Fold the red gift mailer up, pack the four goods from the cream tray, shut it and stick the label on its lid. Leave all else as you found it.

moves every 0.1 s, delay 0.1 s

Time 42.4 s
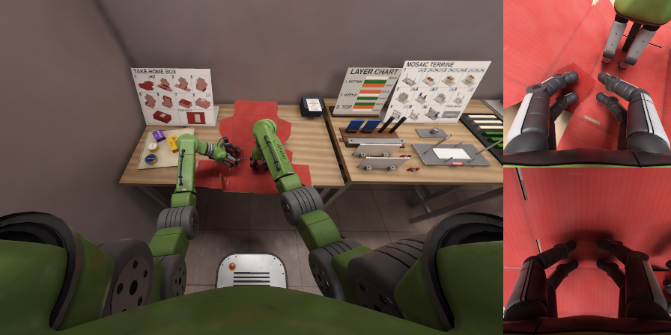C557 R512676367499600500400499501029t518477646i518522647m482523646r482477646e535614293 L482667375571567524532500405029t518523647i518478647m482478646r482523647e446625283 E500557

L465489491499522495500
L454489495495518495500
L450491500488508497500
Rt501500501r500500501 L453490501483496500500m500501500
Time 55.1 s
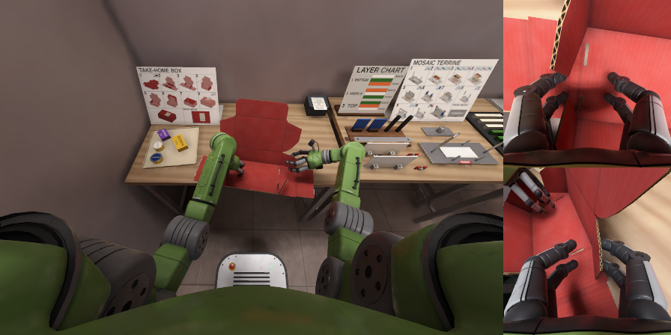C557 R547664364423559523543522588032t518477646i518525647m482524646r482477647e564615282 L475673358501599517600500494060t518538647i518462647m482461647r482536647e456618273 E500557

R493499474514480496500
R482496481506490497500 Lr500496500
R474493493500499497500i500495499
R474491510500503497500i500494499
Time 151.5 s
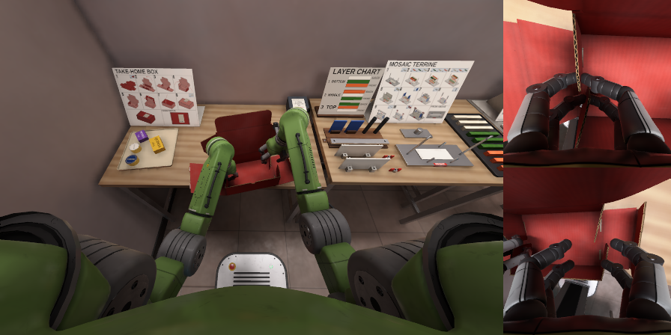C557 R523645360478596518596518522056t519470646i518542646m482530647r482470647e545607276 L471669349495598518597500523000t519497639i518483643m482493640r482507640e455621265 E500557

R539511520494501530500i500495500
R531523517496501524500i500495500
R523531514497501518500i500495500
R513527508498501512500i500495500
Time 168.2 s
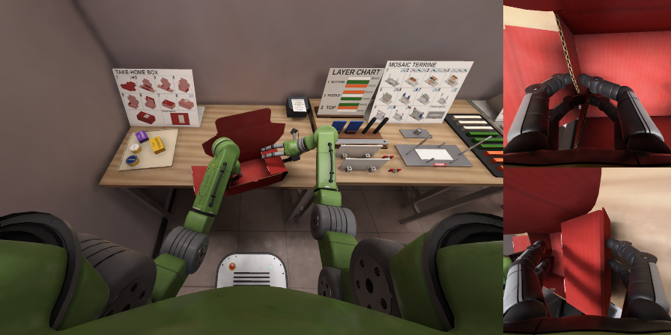C557 R527659370437575521578559522088t518433648i518537648m482542648r482432646e554616281 L475671350495598517597500523000t519494637i518480645m482492640r482506640e456621266 E500557

Rt500524502r500516503
Rt500514499r500516502
Rt500512498r500516501
Rt500511497r500516500
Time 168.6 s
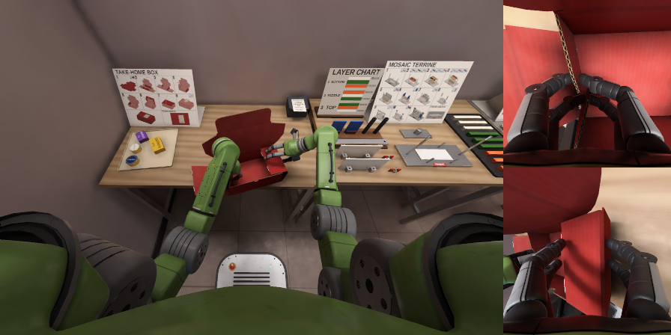C557 R527659370437575521578559522058t518462652i518537648m482542648r482451650e554616281 L475671350495598518597500523000t519494637i518480645m482492640r482506640e456621266 E500557

Rt500511496r500516499
hold
hold
hold
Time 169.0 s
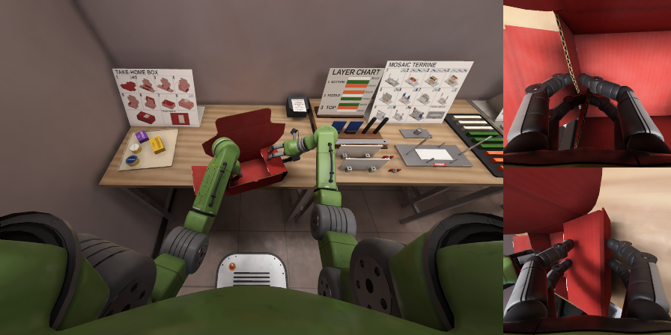C557 R527659370437575521578559522045t518476648i518536648m482542648r482469650e554616281 L475671350495598518597500523000t519494637i518480645m482492640r482506640e456621266 E500557

hold
R494499497503500496500
R489499495507501492500
R488501496511503490500
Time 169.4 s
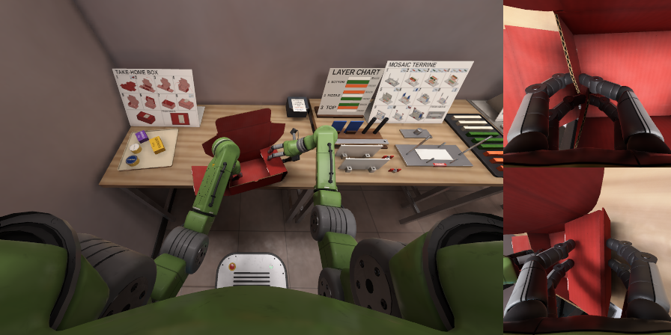C557 R526659370439576522579557523044t518476647i518536648m482542648r482470650e553617280 L475671350495598517597501523000t519494637i518480645m482492640r482506640e455621266 E500557

R491502499513504490500
R492504501513503490500t500501499r500506497
R493505502513503489500
R494505503514504489500r500505498
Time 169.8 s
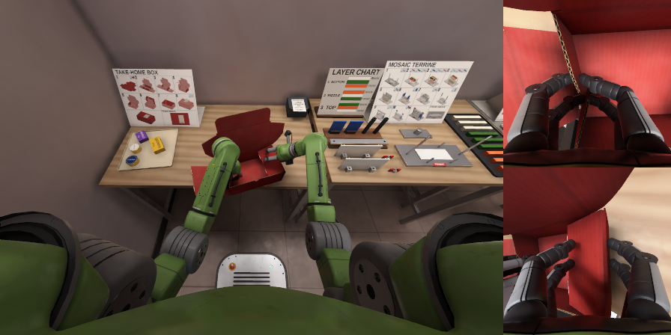C557 R523660370453579539588539527046t518476647i518538648m482544648r482471649e549621270 L475671350495598518597500523000t519494638i518480645m482492640r482506640e456621266 E500557

R495505503515504489500i500495499r500501500
R496506503515503489500r500499500
R497506504514502490500m500499500r500499500
R498505503509501493500
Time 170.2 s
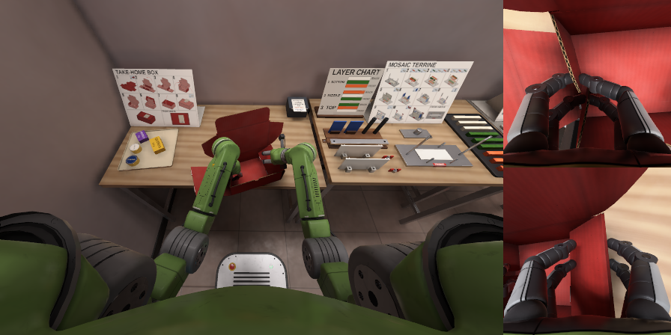C557 R521662372468576557594518529044t518477646i518537648m482541648r482473648e548626261 L475671350495598518597500523000t519494638i518480645m482493640r482506640e456621266 E500557

hold
hold
hold
R501504502502500499500t500503500i500499499m500497499r500502499
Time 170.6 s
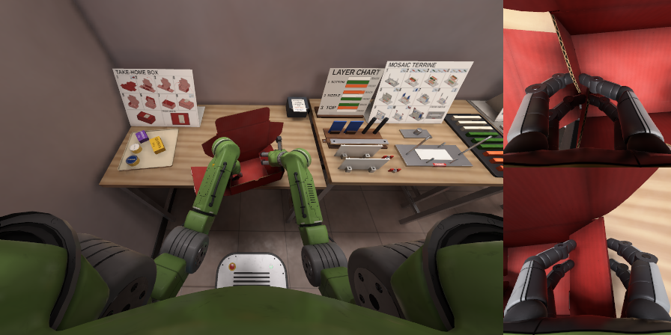C557 R521662373473573563595511529043t518477646i518536648m482541648r482470647e547627258 L475671350495598518597500523000t519494638i518480645m482493640r482506640e456621266 E500557

R502505504504499498500t500505500m500495499
R502506505505499498500r500502499
R503507505505500498500t500505500m500495499r500501499
R503508505504500498500t500504500m500495500r500501500
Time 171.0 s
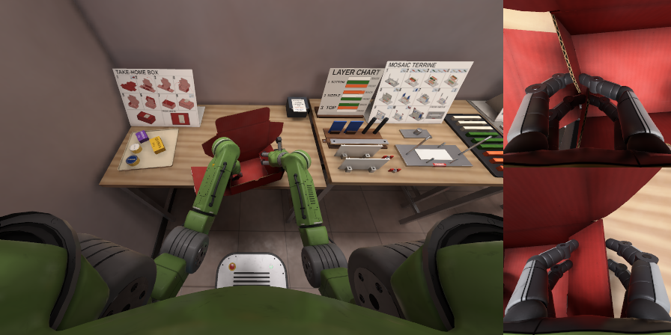C557 R522663375472570566595509530038t518481646i518535647m482537647r482467647e548628258 L475671350495598518597500523000t519494638i518480645m482493640r482506640e456621267 E500557

R504508505504500498500t500504500m500495500r500501500
R504508505505500498500t500504500m500495500r500501500
R504509505505500498500t500504500m500495500r500501500
R504508505504500498500t500504500m500495500r500501500
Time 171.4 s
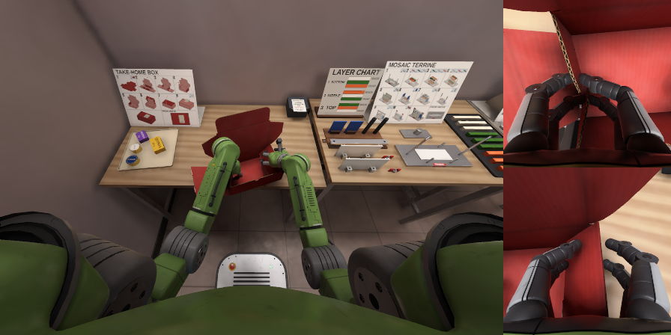C557 R522664377473566570595506531033t518486646i518535647m482531647r482460647e548630257 L475671350495598518597500523000t519494638i518480645m482493640r482506640e456621267 E500557

R504507505504500498500t500499500m500495500r500501500
R504508505505500498500m500495500
R504507506505500498500m500495500
Rm500495500
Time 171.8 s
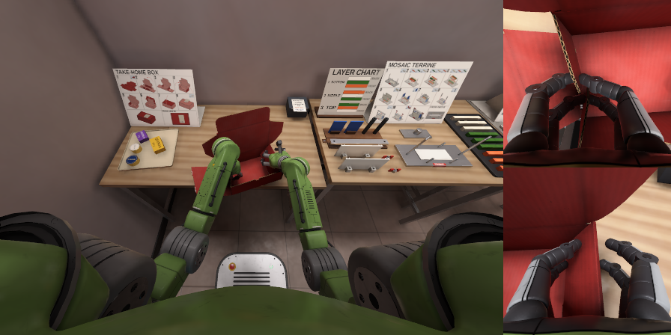C557 R523666378473561574595502532035t518484647i518535647m482526647r482460647e548631256 L475671350495598518597500523000t519494638i518480645m482493640r482507640e456621267 E500557

Rt500502500m500495500r500499500
R501503502t500502499m500495500
Rm500495500
R502503501t500502499m500495500
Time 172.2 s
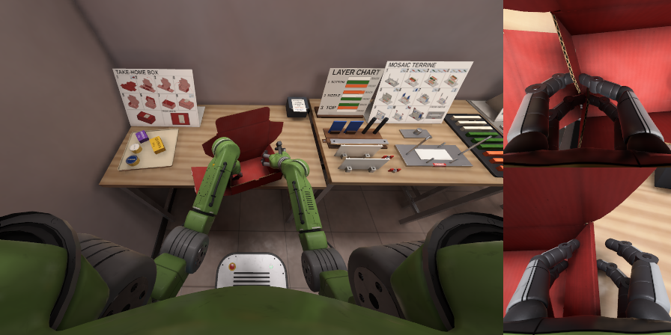C557 R523667379474560576595500533037t519482647i518535647m482520647r482460647e548631255 L475671350495598518597500523000t519494638i518480645m482493640r482507640e456621267 E500557

Rt500501500m500495500
Rm500495500
Rt500505498i500493499m500494498r500507499
Rt500515494i500479495m500481491r500522496
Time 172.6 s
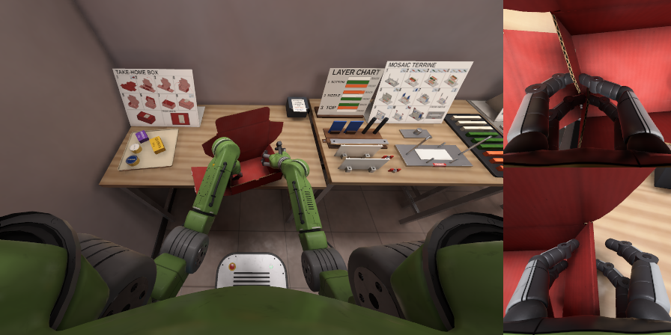C557 R524667379474560576595500533038t519481647i518535647m482516647r482460647e548631255 L475671350495598518597500523000t519494638i518480645m482493640r482507640e456621266 E500557

Rt500524488i500467489m500470483r500534491
Rt500526487i500468487m500467480r500532490
Rt500524489i500477491m500466481r500524491
Ri500485494m500466481r500513496
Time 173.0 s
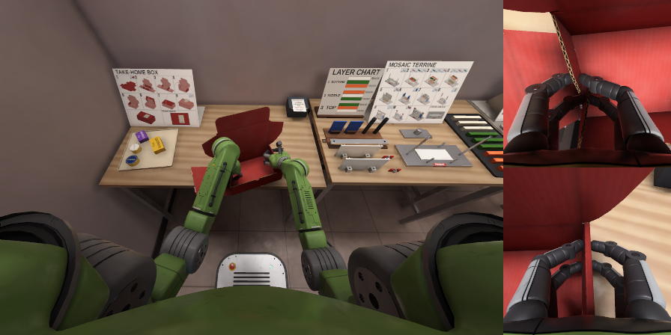C557 R524667379475560576595499532005t519490644i518511640m482511644r482487641e548631255 L475671350495598518597500523000t519494638i518480645m482493640r482506640e456621266 E500557

Rr500511496
hold
Ri500485493r500511495 Lt500496497i500510497m500510495r500492496
Lt500499499i500504499m500504499r500497499
Lt500501500i500499500m500499500r500501500
Lt500501500i500499500
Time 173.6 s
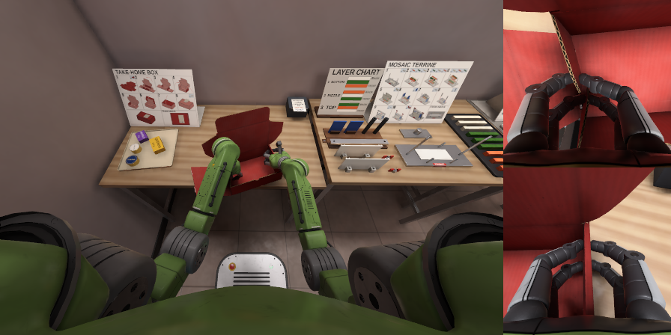C557 R524667379475560576595499532004t518490645i518510641m482510645r482487642e548631255 L475671350495598518597500523000t519495637i518480645m482493640r482507640e456621266 E500557

L499503498t500502500i500498500m500498500r500502500
L499488499t500502500i500498500m500498500r500502500
L498475498t500510503i500494501m500493502r500507502
L496469497500499498500t500519506i500493501m500487504r500511504e499492500
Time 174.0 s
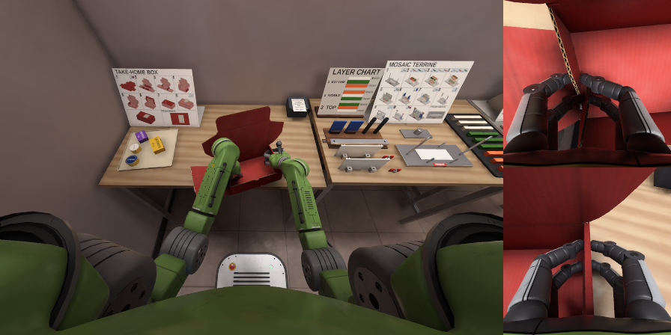C557 R524667379475561575595499533004t518490645i518510641m482509645r482487642e548631255 L475670349496598517597500523004t519497638i518477645m482490641r482509640e456621265 E500557

Ri500484492m500471482r500514494 L495466497501497495500t499520507m500484505r500511505e497493500
R500500500500504501500e500502500 L492464496503494490500t499516505m500489503r500508504
R501500500500507501500e499504499 L491465495504492486500t500509503m500495502
R501500500500507501500 L493478496502494490500t500505502i500501501m500500501r500502502
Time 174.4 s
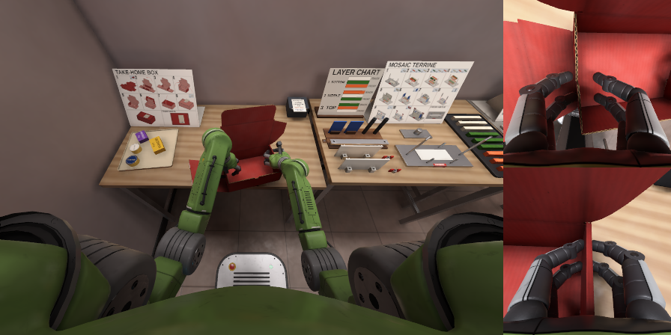C557 R524668379476561576595500530004t519491645i518511641m482507645r482486642e548632255 L473656348503598520596491528031t518517645i518471646m482475646r482520645e454617264 E500557

R501500501501507500500t500520490i500483492m500473484 Li500502500m500502501r500502501
R502500502501508500500 L500499500i500504501m500503501
R502500502500508501500 Lt500501500i500504500m500502500
R502500501500508501500 Li500505500
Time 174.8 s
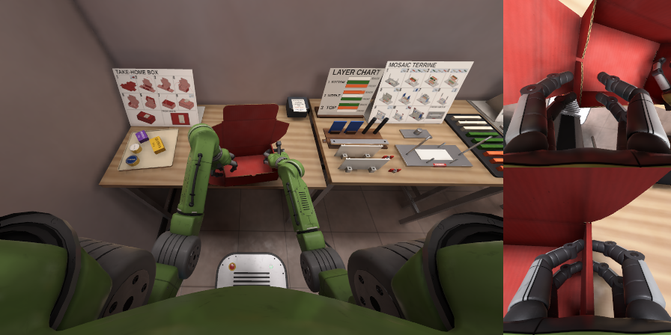C557 R525667380484560578598500520004t519491645i518511641m482507645r482486642e547632255 L471650348511597522593482532034t518522647i518472647m482476647r482522646e453616263 E500557

R501500501501508500500
R501500501501508500500
R502500501500508500500
R502500502500508500500
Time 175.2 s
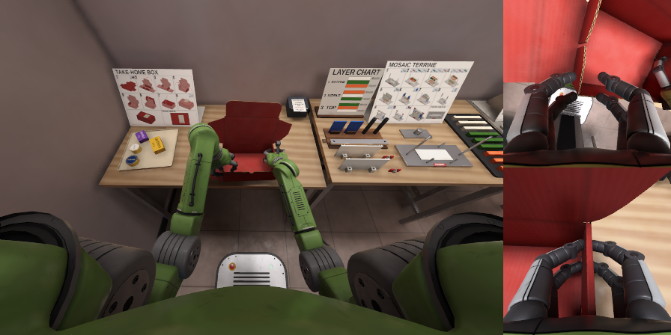C557 R526667381493560579600500509004t519491645i518511641m482506645r482487642e547632255 L471650348510597522593483533031t518523647i518476647m482477646r482524647e453616263 E500557

R502500502500508501500 Lr500498500
R502500501500505501500i500483490
Lr500496499
Lr500495499
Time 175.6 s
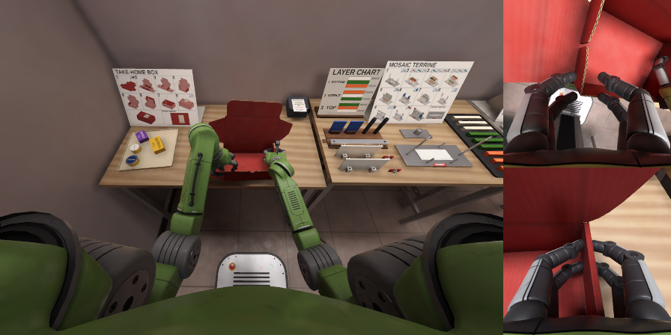C557 R527667381500560580600499500004t518491645i518510641m482507646r482488641e546632256 L471650348511597522593482533030t518523647i518477647m482477646r482526647e453616263 E500557

Lr500494499
Lr500493499
L500500501r500493498
L500499505r500492498
L500499507
L499498508500502500500
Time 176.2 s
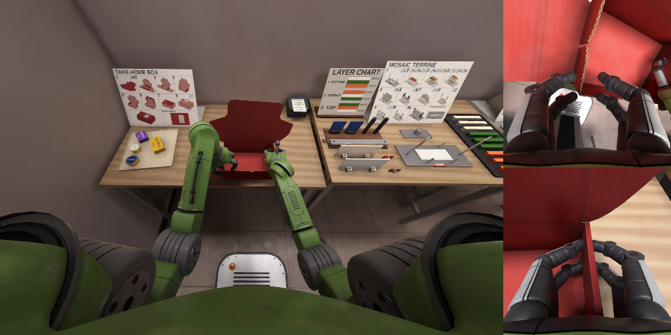C557 R527667381500560580600499500004t518491645i518511641m482507646r482488641e546632257 L471650349510597522593483533030t519523647i518477647m482477646r482522646e453615264 E500557

L494493509501507498500
L490488509502511497500
Rt500519490i500481490r500513494 L488485508503513496500r500499499
L488485508503514496500r500502500
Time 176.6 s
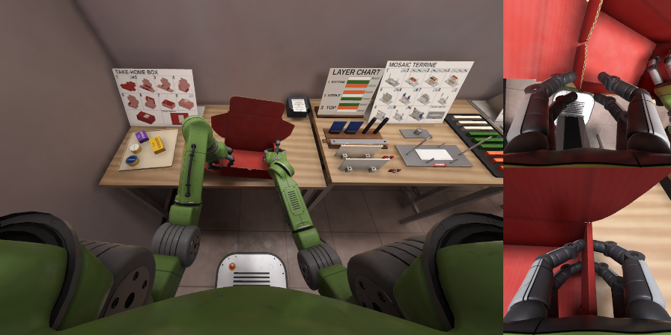C557 R527667381501560580600500499004t519492645i518511641m482506645r482487642e546632256 L469646353516596522595479521030t519523647i518477647m482477646r482519646e452614268 E500557

L488485508502514496500r500504501
L489486508502512496500
L493491505502508497500r500503501
L498497501501503499500
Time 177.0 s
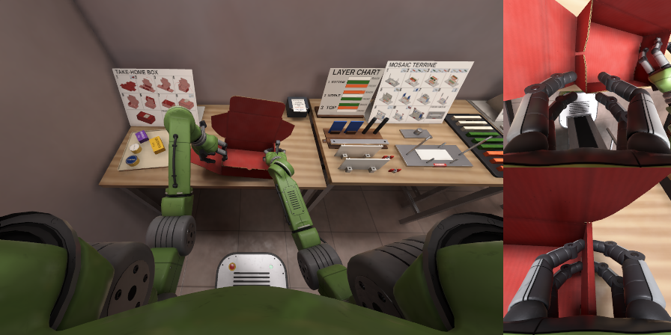C557 R527667381501561580600500499004t519492645i518511641m482506645r482487642e546632257 L464640357526594521596473502030t519523647i518477647m482477646r482522646e450611272 E500557

hold
hold
R499500499 L500499499
R497500499
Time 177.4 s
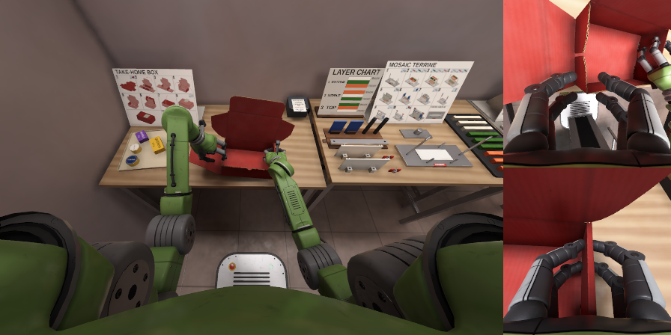C557 R527667381501561580600500499004t519492645i518511641m482506645r482487642e546632257 L464640357527594521596472501030t519523647i518477647m482477646r482523647e449611273 E500557

R496500499i500480489m500474484r500514493
R496500500
R497500500
R497500499
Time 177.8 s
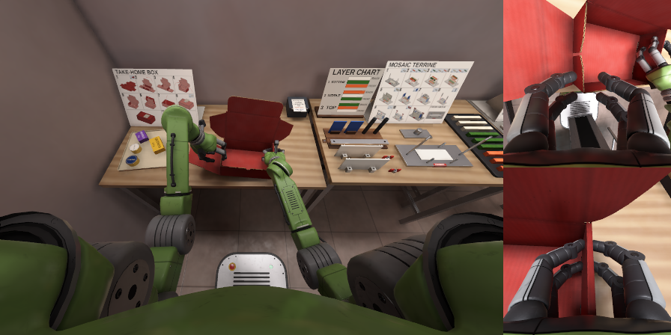C557 R525667381501561580600500499003t519492645i518511641m482506645r482487642e546632257 L464640357527594521596472501030t519523647i518477647m482477646r482523647e449611273 E500557

R496501499
R496501499
hold
hold
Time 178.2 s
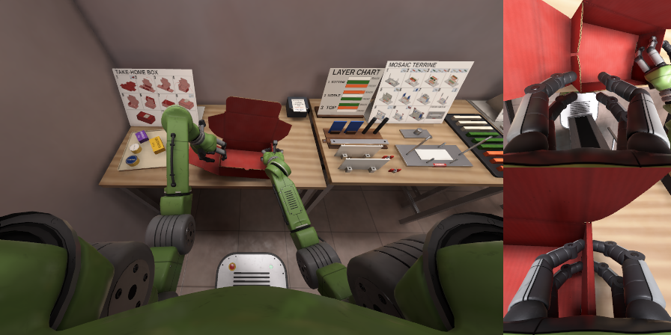C557 R524668381501561580600500499003t519492645i518511641m482506645r482487642e545632257 L464640357527594521596472501030t519523647i518477647m482477646r482523647e449611273 E500557

Rt500518491
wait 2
R498501500500500497500
R497501500500500494500
R496501499500500493500
R496500499501500493500
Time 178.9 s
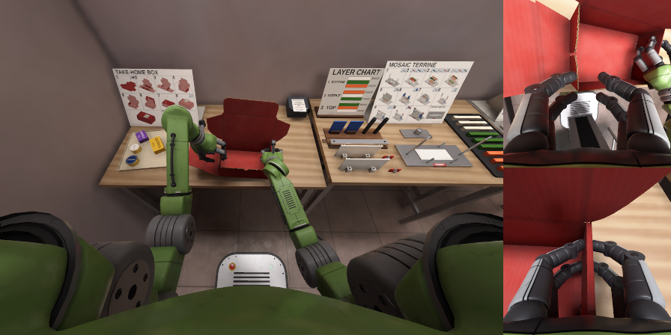C557 R523667381504561580600495499003t519492645i518511641m482506645r482487642e545632258 L464640358527594521596472501030t519523647i518477647m482477646r482523647e449611273 E500557

R497500499501500494500
R498500499500500495500
R499500499
Ri500480488m500475485r500515492
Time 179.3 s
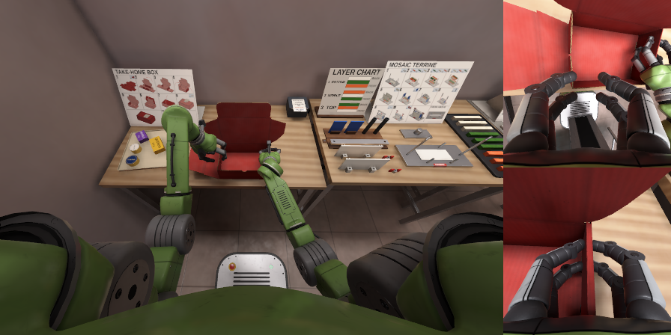C557 R522667381510560580599485499004t519492645i518511641m482506645r482487642e544632259 L464640357527594521596472501030t519523647i518477647m482477646r482523647e449611273 E500557

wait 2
Rt500509496i500489495m500487494r500508497
Rt500499500i500499500m500499500r500500501
Ri500501500m500501500r500499500
Rt500499500i500501500m500501500r500499500
R500501500t500498500i500501500m500501500r500498500
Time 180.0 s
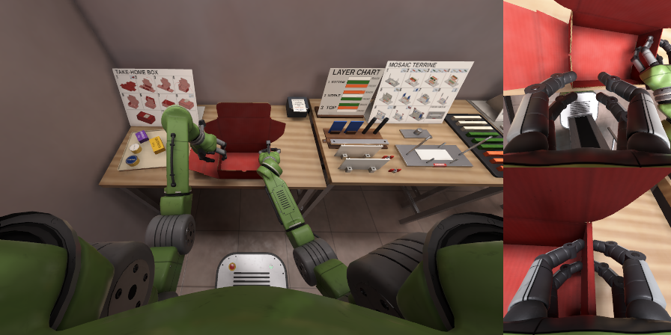C557 R522667381510560580599484499007t519490646i518513642m482508646r482485642e544632259 L464640357527594521596472501030t519523647i518477647m482477646r482523647e449611273 E500557

Ri500501500r500499500
Rm500501499
hold
R500500500501500501500
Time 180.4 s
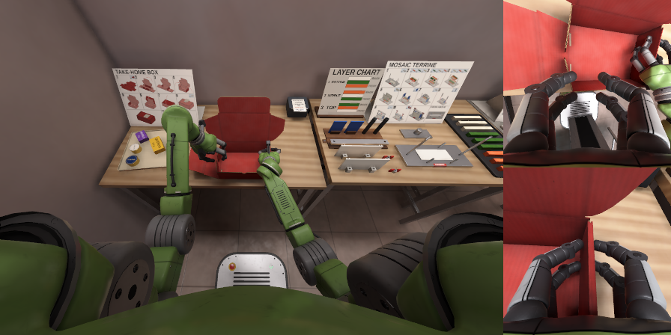C557 R522668381510560579599485499011t519488646i518515642m482510646r482483642e544632259 L464640357527594521596472501030t519523647i518477647m482477646r482523647e449611273 E500557

R501499500501500504500i500500499r500501499
R501499500501500506500m500499500
R501499501501501507500i500499499
R501499501501501507500
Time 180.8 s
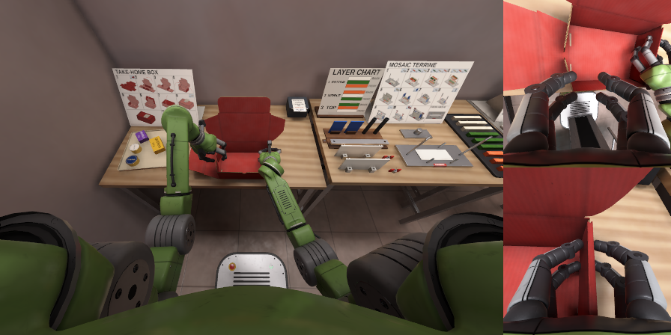C557 R522668381507560580599490499011t519488646i518515641m482511646r482482642e544632259 L464640357527594521596472501030t519523647i518477647m482477646r482523647e449611273 E500557

R501499501501500507500i500499500m500497499r500502499
R501499500501499505500
R501499500i500498500
R501499500500500501500t500502499i500497500m500495498r500502499
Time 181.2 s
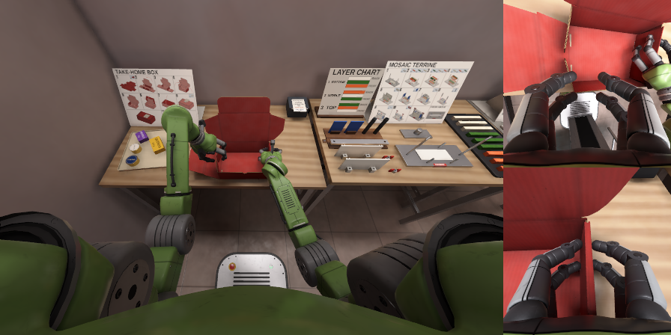C557 R522667382502560580600499498012t519487646i518514641m482512646r482482642e545632258 L464640357527594521596472501030t519523647i518477647m482477646r482523647e449611273 E500557

Ri500496500
Rt500503499m500494498r500503500
Rt500500499i500502503m500498500r500498502
R500500499t500507497i500500502m500490496r500502502
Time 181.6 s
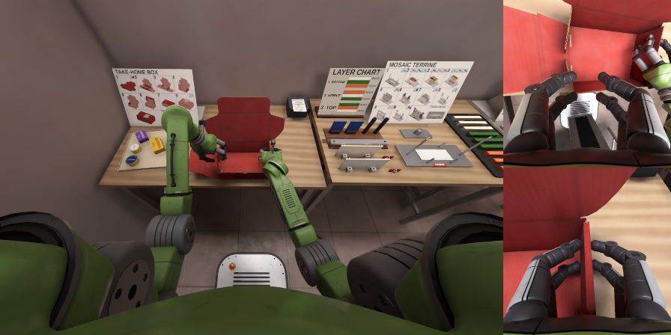C557 R522667382502561579600500498010t519486646i518512641m482512646r482483642e545632259 L464640357527594521596472501030t519523647i518477647m482477646r482523647e449611273 E500557

Rt500513494i500491498m500481491r500511498
Rt500518492i500482492m500474486r500520493
Rt500519491i500480490m500472484r500521491
Rt500519490i500480489m500472483r500519491
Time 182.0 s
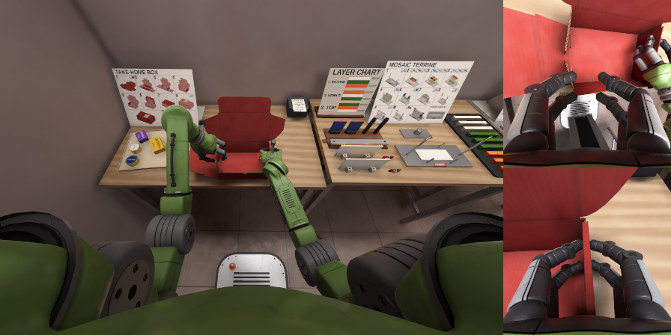C557 R522668382502561579600499498004t519489645i518510643m482508645r482488642e545632259 L464640357527594521596472501030t519523647i518477647m482477646r482523647e449611273 E500557

Rt500520489i500479488m500471482r500519490
hold
hold
Rt500519490i500479489
hold
R500499499
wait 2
R500503500501499500500
R499507502
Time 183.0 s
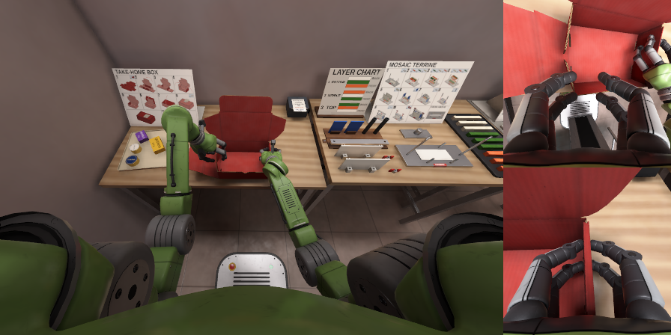C557 R522668382502561579600499499003t519490645i518509642m482508645r482489642e545632259 L464640357527594521596472501030t519523647i518477647m482477646r482523647e449611273 E500557

R500510501
R500513501
hold
R501513500
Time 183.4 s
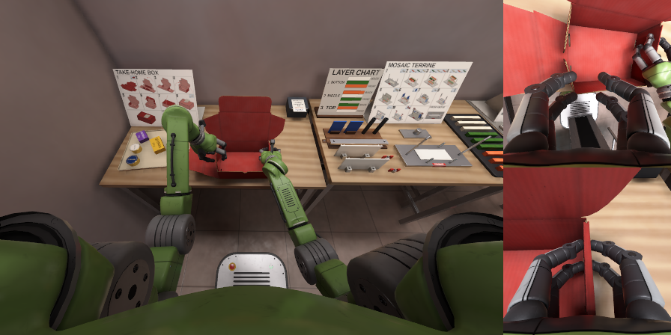C557 R522668384501561580600499499003t519490645i518509642m482508645r482489642e545632261 L464640358527594522596472501030t519523647i518477647m482477646r482523647e449611274 E500557

hold
hold
R501514500t500515493i500484492m500477488r500515494
R501515500t500505498i500494498m500492497r500505498
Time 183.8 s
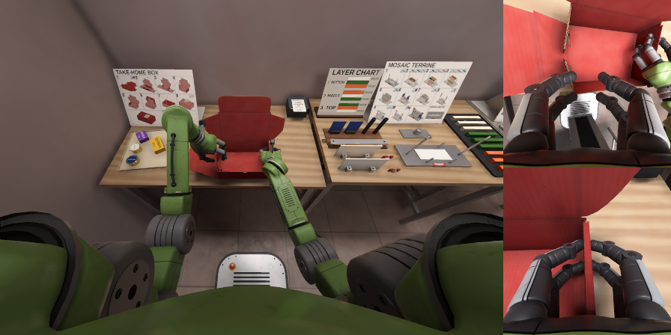C557 R522668384501561579600499499003t519490645i518509642m482508645r482489642e545632261 L464640358527594522596472501030t519523647i518477647m482477646r482523647e449611274 E500557

Rt500499500i500501500m500501500r500499500
R501516500t500499500i500501500
Rt500498500i500501500m500501500r500498500
R502515500t500498500i500501500m500501499r500497500
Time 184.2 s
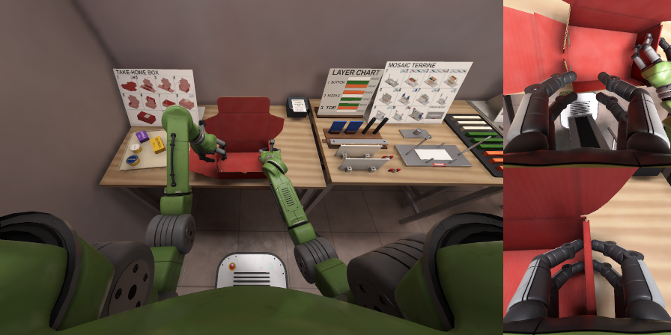C557 R522669384501562579600499499007t519488645i518512643m482512646r482488642e545632261 L464640358527594522596472501030t519523647i518477647m482477646r482523647e449611274 E500557

Rt500493500i500506500m500506499r500493501
Rt500489501i500513502m500513500r500488503
Rt500490501i500513503m500514501r500489504
Ri500508503m500509501r500493503
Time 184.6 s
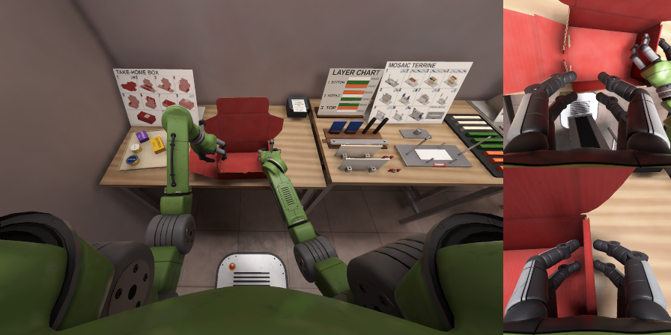C557 R521669383501563578600499499024t519480645i518519644m482519645r482480644e544632262 L464640358527594521596472501030t519523647i518477647m482477646r482523647e449611274 E500557

Rt500497501m500503501r500498502
hold
R504511501r500500501
R504504501
R503496500
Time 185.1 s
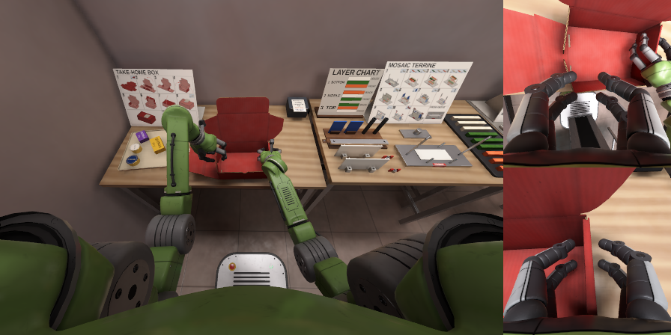C557 R521669383501563577600499499034t519475647i518525646m482525646r482475647e544631262 L464640358527594521596472501030t519523647i518477647m482477646r482523647e450611274 E500557

R501493501505499499500
R498493501504498499500
R498495499
R499498498r500501499
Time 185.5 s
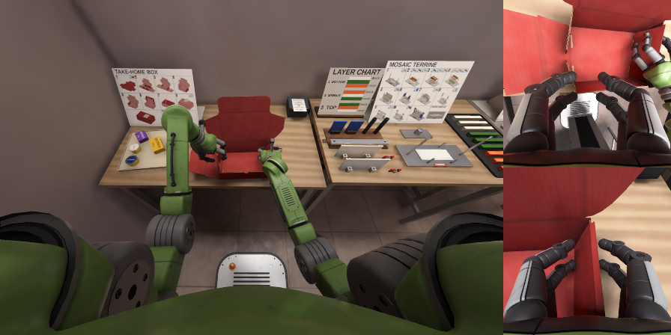C557 R521667383501561579600498500034t519475647i518525646m482525647r482474647e544631260 L464640357527594521596472501030t519523647i518477647m482477646r482523647e449611273 E500557

R500504498
R500509499
R501511500
R501511500
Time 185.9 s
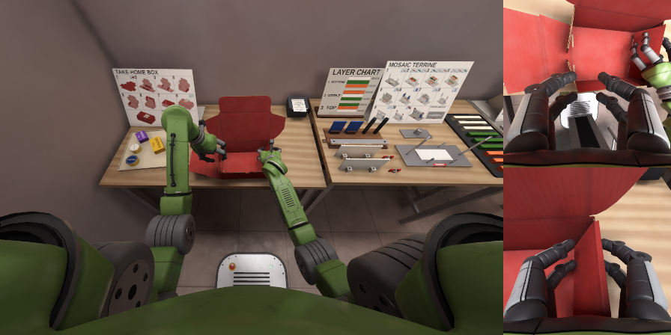C557 R521668383500560580600498501034t519475647i518525647m482525647r482474646e544632260 L464640357527594521596472501030t519523647i518477647m482477646r482523647e449611273 E500557

R500511499
R500512498r500502500
R500512498
hold
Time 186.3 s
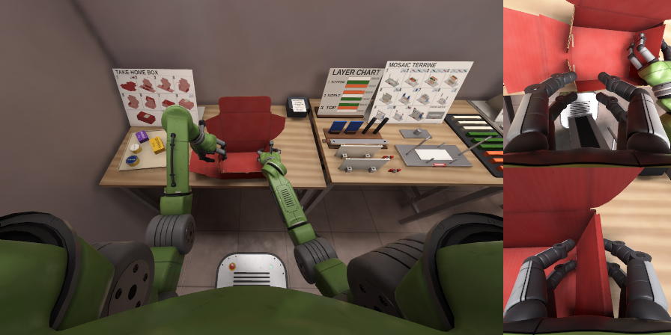C557 R521671384500561579600498501034t519475647i518525646m482525647r482474646e544632261 L464640358527594521596472501030t519523647i518477647m482477646r482523647e449611273 E500557

hold
Rm500499500
R502508499
R502503499
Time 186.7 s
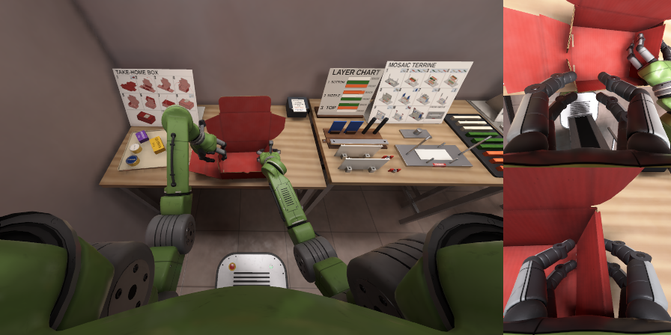C557 R521671384500562578600498501034t519475647i518525646m482526647r482475646e544632261 L464640358527594521596472501030t519523647i518477647m482477646r482523647e449611274 E500557

R501497499
R501492499r500502500
R501487499
R502487499502499500500
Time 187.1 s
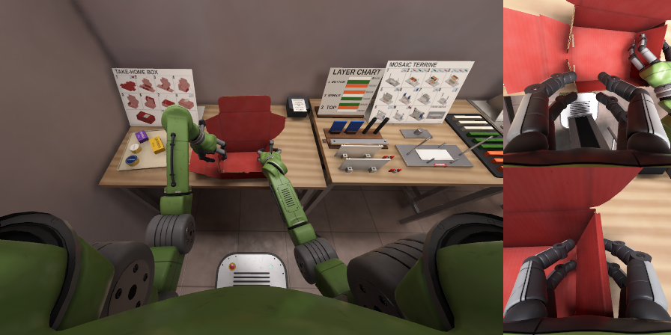C557 R521669383500561579600498501034t519475647i518525646m482525647r482474647e544632260 L464640357527594521596472501030t519523647i518477647m482477646r482523647e449611273 E500557

R502491499501498501500
R504496501501498502500
R505499503501498501500
R504499502
